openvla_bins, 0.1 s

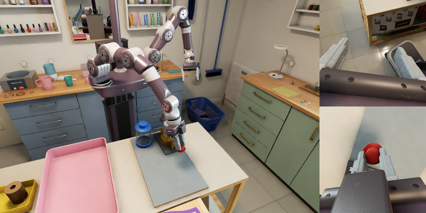R 101 192 889, 25 91 33, -61 41 -68, 29. L 227 -201 1337, 4 99 -13, -100 5 8, 94. Base. Camera 1654, 1 -84 -54

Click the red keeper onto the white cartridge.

123 110 132 127 123 126 1 128 128 128 128 128 128 255 128 128 128
